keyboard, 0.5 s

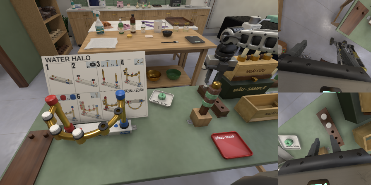R 350 365 500, -1 100 0, 99 0 -17, 34. L -536 193 17, 0 100 0, 92 0 39, 110. Base. Head -23 41. Camera 1343, 0 66 75, 100 0 0

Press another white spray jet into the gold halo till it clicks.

R> d23 f30 w15 e3
